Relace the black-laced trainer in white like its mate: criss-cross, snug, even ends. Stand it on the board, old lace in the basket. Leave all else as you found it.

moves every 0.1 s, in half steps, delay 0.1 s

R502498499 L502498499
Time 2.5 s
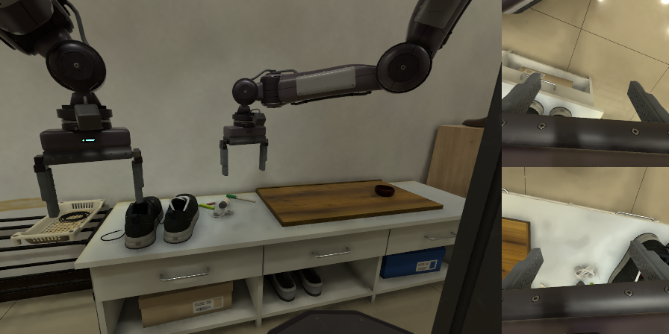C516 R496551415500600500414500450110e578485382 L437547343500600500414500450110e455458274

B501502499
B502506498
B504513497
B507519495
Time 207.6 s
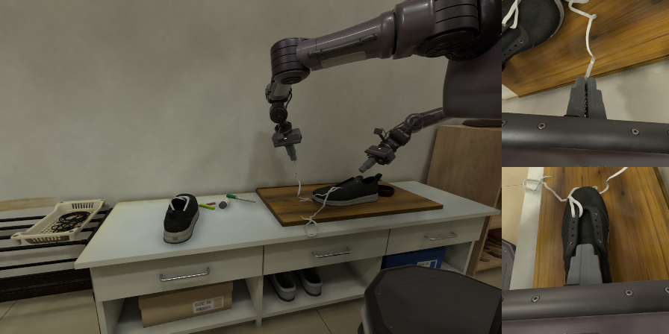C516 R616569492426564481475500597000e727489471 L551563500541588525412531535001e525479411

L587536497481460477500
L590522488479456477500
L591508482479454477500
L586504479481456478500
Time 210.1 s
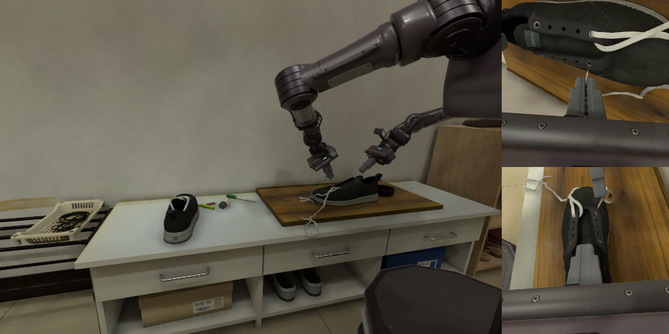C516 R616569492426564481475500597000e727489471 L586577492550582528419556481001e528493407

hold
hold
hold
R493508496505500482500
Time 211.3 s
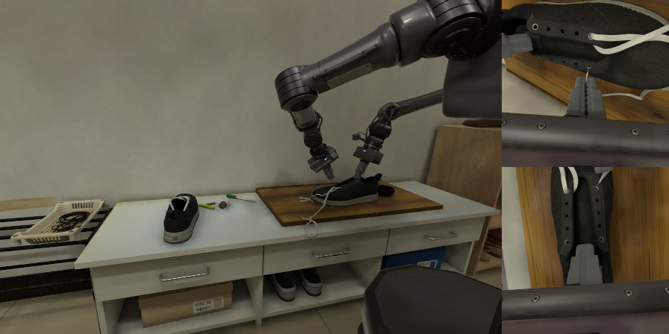C516 R612579491464593491475500597000e703483478 L586577492550582528419556481001e528494407

R508538500 L502500499498500501500
R506536500 L502504499488502493500
R508536500 L502508501475506486500
R506522500 L501506504470506484500
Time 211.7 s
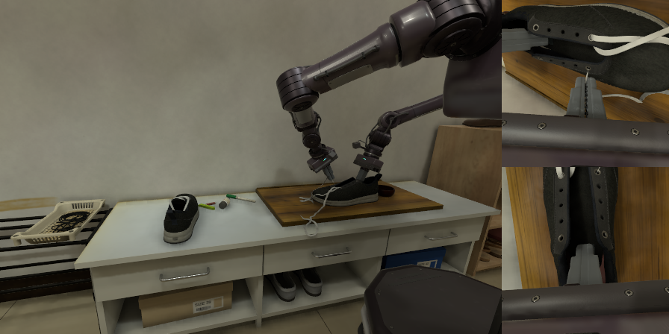C516 R614588491464593490475500597000e701487477 L586579492555581519422558477001e531494412

L501504504470506484500
L502504501471506486500
L502504501471504486500
L504506499471502488500
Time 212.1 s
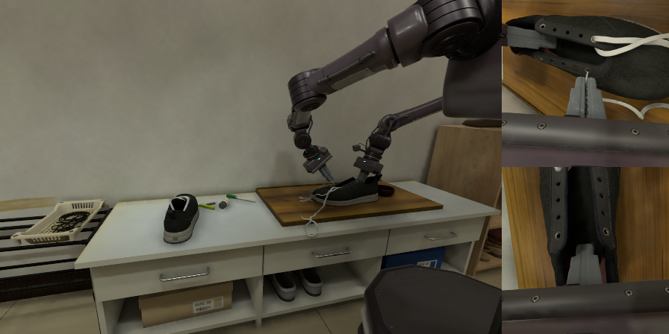C516 R614588491464593490475500597000e701487477 L586580493565576498428561467001e542493427

L505508494472502489500e602488585
L503508495477500492500e609490574
L497498505484500494500e598498550
L498494507488500493500
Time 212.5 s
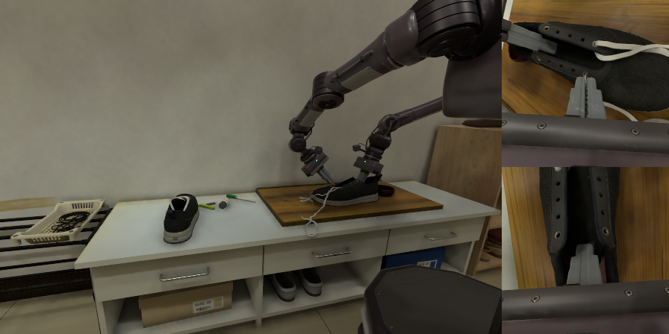C516 R614588491464593490475500597000e702487477 L587582493570569485432559457001e563492442

R501500498 L500496500486502494500
L504500491486502496500
L507502488491500496500
L507504488498498501500
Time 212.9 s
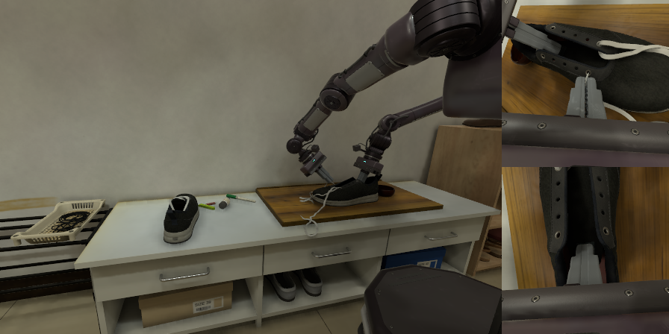C516 R614588491464593491475500597000e702487477 L587582493573565478434558452001e568493443

L509504487503498503500
L511502486507496502500
R499494498 L508500485507498502500
R498480499 L505496488e486498496
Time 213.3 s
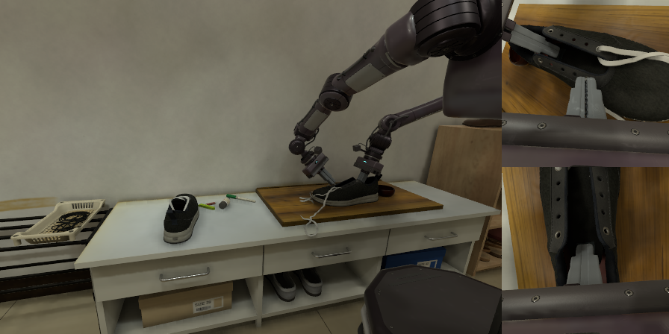C516 R614588491464593490475500597000e702487477 L589583491572567481434558453001e565493442

R495464497
R493456498
R493456498
R493458498
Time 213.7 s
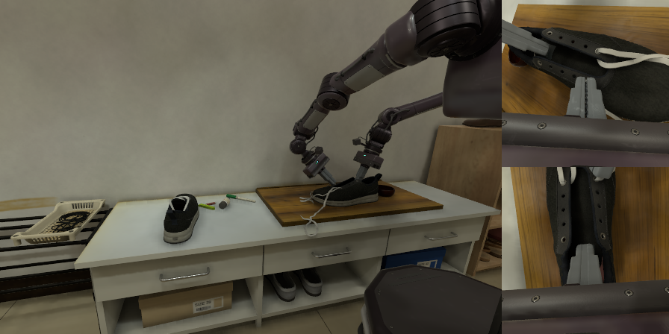C516 R613580491464593491475500597000e703483478 L589583491572567481433558453001e564493442

R495460497
R497476497
hold
R500498500
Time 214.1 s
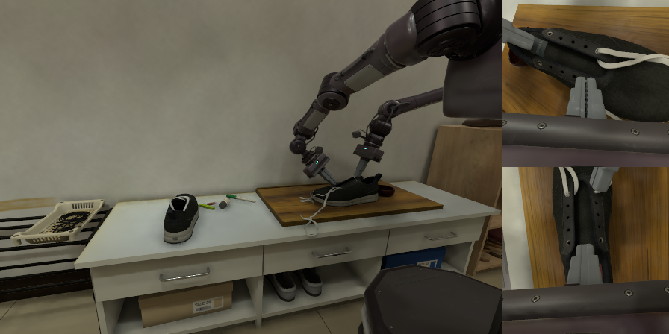C516 R612575491464593491475500597000e703481479 L589583491572567481433558453001e564493442

hold
L501498496501500502500
L501498496501500502513
hold
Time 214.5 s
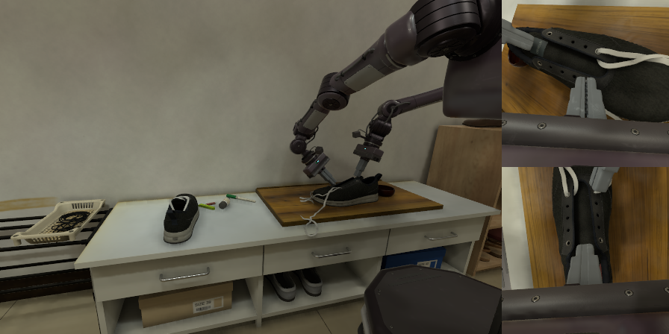C516 R612574491464593490475500597000e703481479 L589583491571568481433558453001e564492442

hold
hold
hold
hold
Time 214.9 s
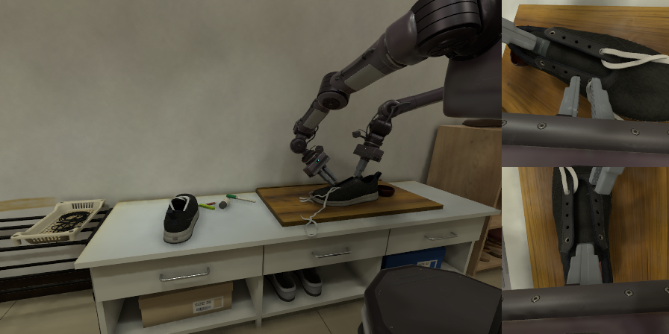C516 R612574491464593491475500597000e703481479 L589582492572567482433558453013e564492442

hold
R502496499498500509500
R506492500495500520500
R510488499492500529500
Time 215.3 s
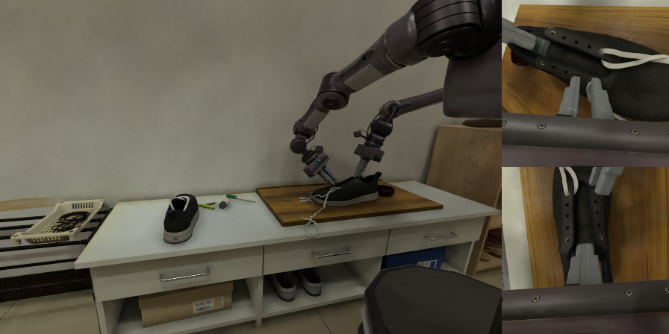C516 R612574491457590489475500597000e708482478 L589582492572567482434558453013e564492442

R510486499493500531500
R509486502493500531500 L494498495
R509486502493500531500 L484490501499500502503
R509486502493500531500 L478482504500500500500
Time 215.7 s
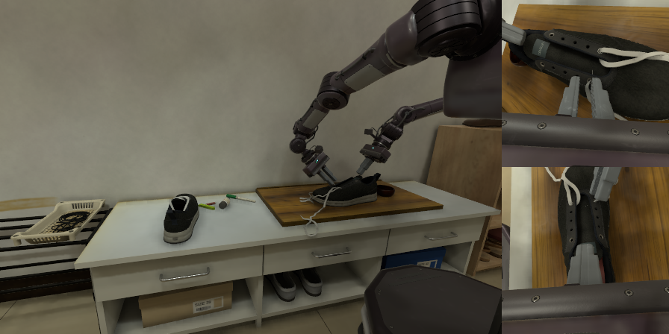C516 R614571491437576484475500597000e721486474 L587582492571568481433557453014e564492442

R511486501492500529500 L479476506
R509490502494500523500 L485482505
R504494501 L494490502
hold
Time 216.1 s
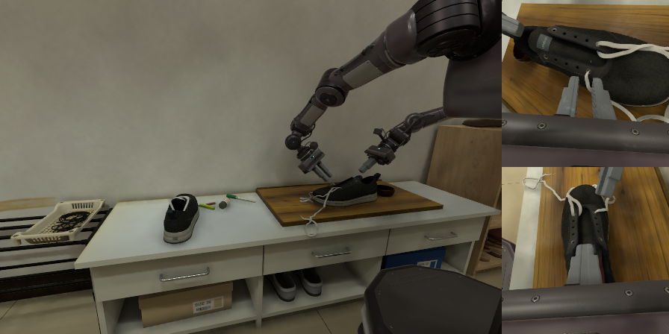C516 R616569492426564481475500597000e727489471 L584578493572567481433558453016e563489442

hold
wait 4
L500498494
hold
hold
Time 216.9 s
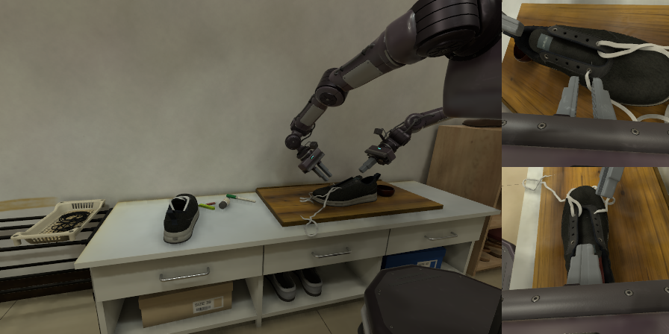C516 R616569492426565481475500597000e727489471 L584578493572567481433558453016e563489442

R499500498500500500520 L503498495501500502500
R491502496500498500500 L506500492506500507500e479496492
R482504495 L511502486510500514500e445498475
R479504494500498500500 L510500485511502518500e427502459
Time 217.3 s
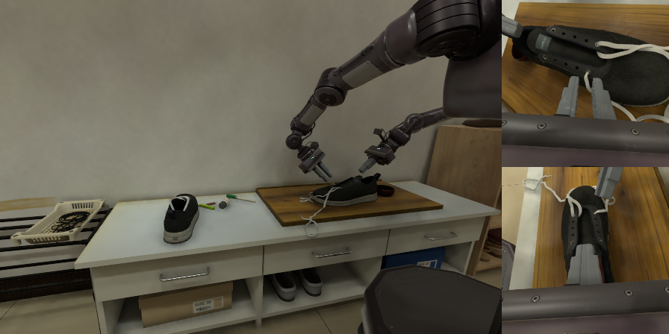C516 R615570492426564480474500597000e725489472 L585579493569570483431557455016e556489439

R475506493500498500535 L509496487516504520500e425510445
R469508493500496500500 L511498486522504525500
R472508491 L513500486523502529497
R486502494 L517500487524502531500
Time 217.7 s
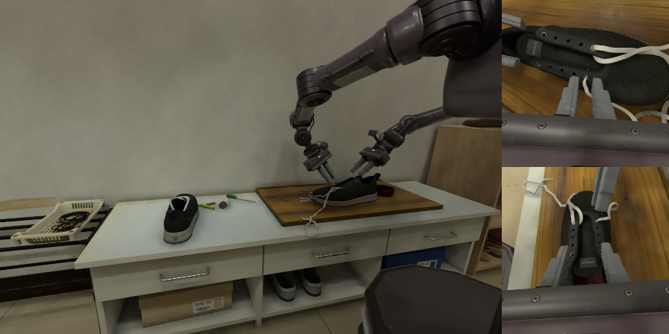C516 R608571490427564478472500596040e719491473 L587579490555583492421549463016e540491426

L518498484524502531500
L516498485524502531500
R502502499 L513498488519502523500
R502512499 L508498491510502512500
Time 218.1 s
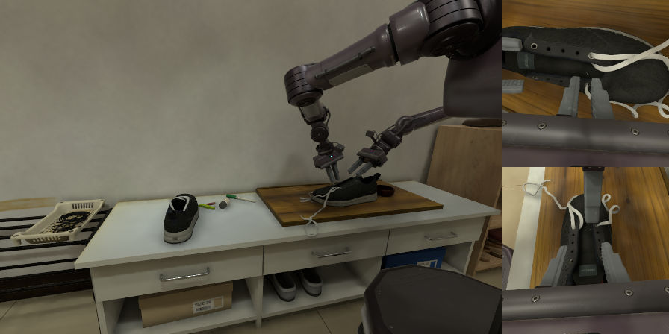C516 R607572490427564479472500596040e719491473 L590579487535593508411536472013e534490419

R502518499
R500520500 L500500500
R501516498
R501508498
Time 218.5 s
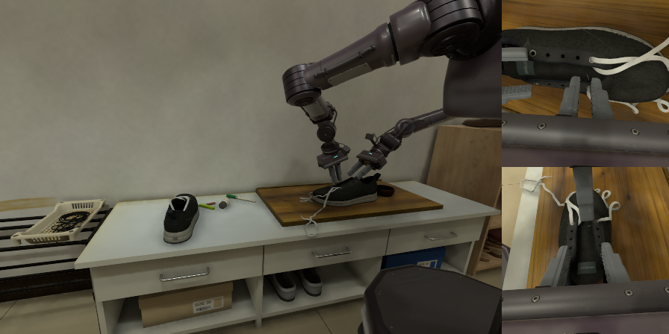C516 R607575490426564478472500596040e717493473 L590579487532594510410534473013e533490419

hold
hold
hold
hold
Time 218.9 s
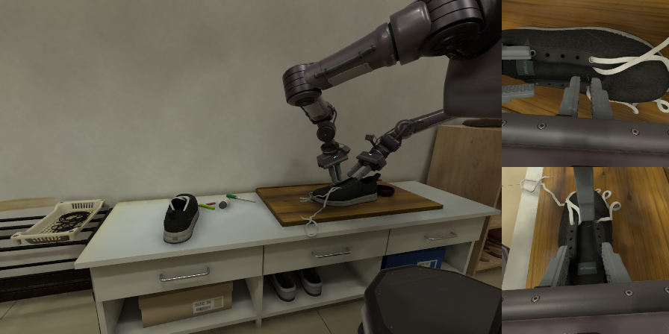C516 R607575490426564478472500596040e717493473 L590579487532594510410534473013e533490419

hold
L501500502
hold
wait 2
L501504496493502498500
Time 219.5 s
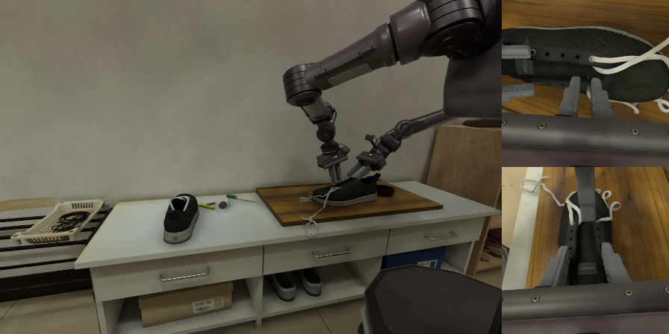C516 R607575490426564478472500596040e717493473 L590579487532594510410534473013e534491419

L504508493484506494503
L506510492482506495500
L507510494484506494500
L505510496491504496495
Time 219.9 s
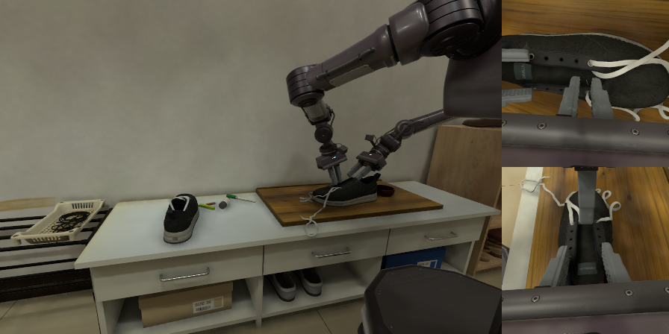C516 R607575490426564478472500596040e717493473 L591582486536593498410534473016e539491424

L506512498
L505516496
L506518498
hold
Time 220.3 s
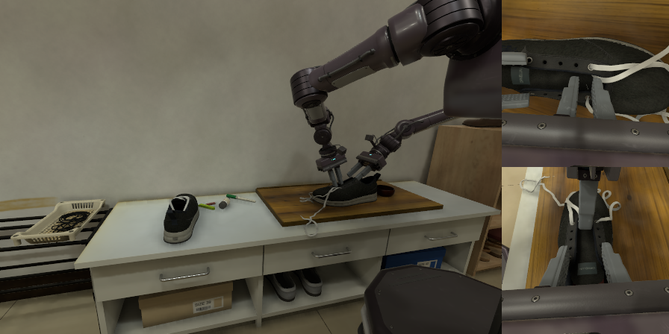C516 R607575490426564479472500596040e717493473 L591583486536593496410534473012e540492425

L510516499499500498489
hold
hold
R499500498
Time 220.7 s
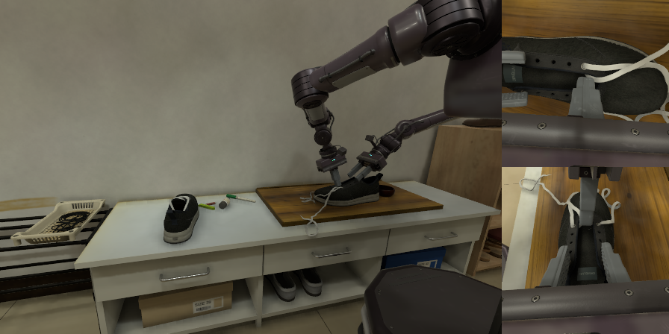C516 R608576490426564478472500596040e717493473 L592584486536593495410534473000e540492426

hold
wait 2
L500500500500500500500
hold
hold
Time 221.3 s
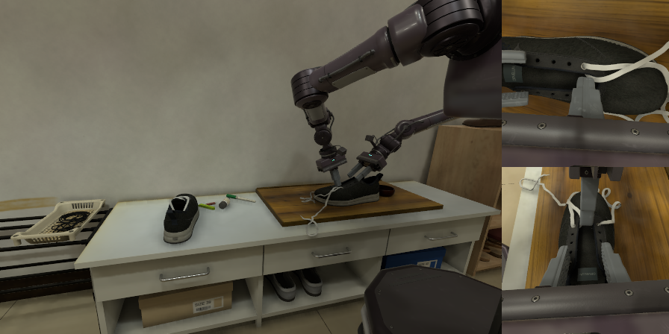C516 R607576490427564478472500596040e717493473 L592584486536593495410534473000e540492426

hold
hold
L505506494
L507512490498500499500
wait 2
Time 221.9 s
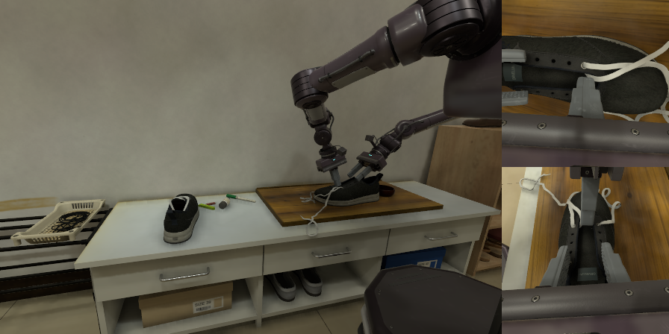C516 R607576490427565479472500596040e717493473 L592584487537593496410534473000e540492426

L507512490498500499513
hold
hold
hold
L496516487
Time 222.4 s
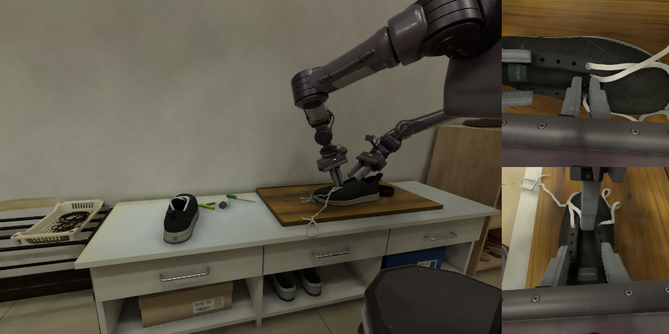C516 R607576490426564479472500596040e717493473 L593583487537593496410535473012e541492426

L492506486
L488494487
L488482493
L489474499
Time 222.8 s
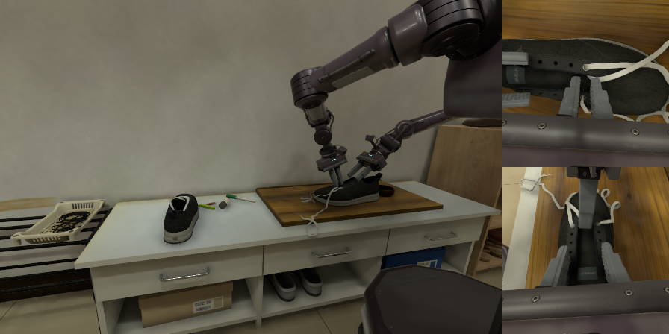C516 R607576490426564479472500596040e717493473 L592582485537593495410534473013e539492425

L494480500
hold
hold
hold
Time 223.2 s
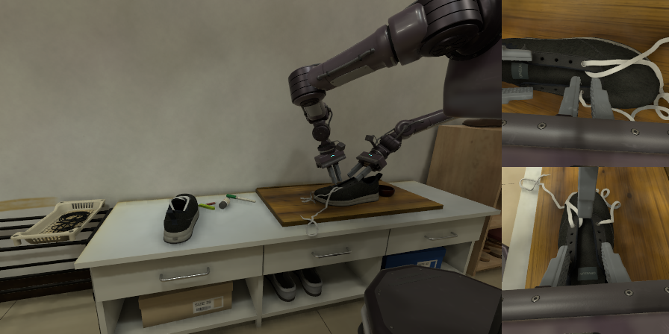C516 R607576490427564479472500596040e717493473 L590579485537593495410534472013e538491424

R509484502 L496496514499488502500
R520470505500500500460 L489494528495474506500
R541464511 L489496532493468504500
R556470515 L490502530493466504500
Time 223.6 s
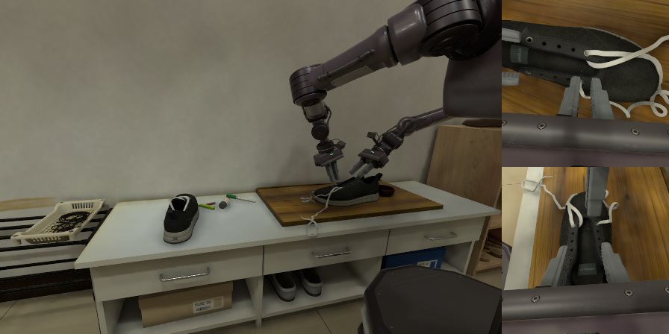C516 R612571491427565479472500596040e722490472 L588579491536593497415531457013e540491426

R541482511 L490506530495466506500
R513494502 L489508528495470506500
L492506517497482503500
L497502505500494500500
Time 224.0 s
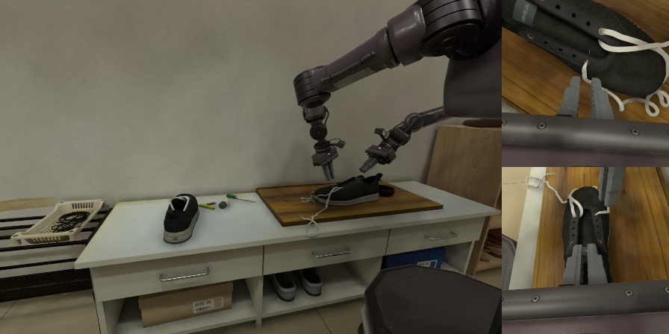C516 R617569493427564479472500596000e726488472 L587580496533595501425526439013e543492429

hold
hold
hold
hold
L506510498498500507500
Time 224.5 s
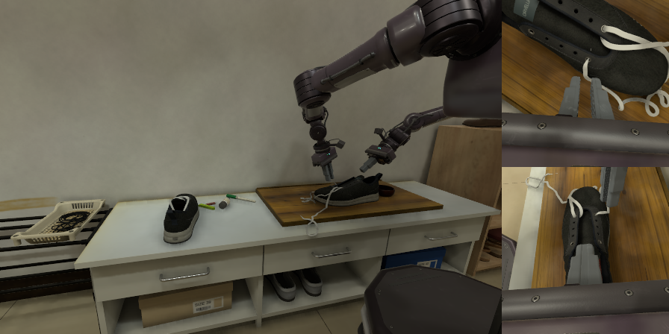C516 R617569493427564479472500596000e726488472 L586581496533594501425527439013e543492428

L510520499498500513500
L512522499498500509500
L508518498499500504500
L503510497
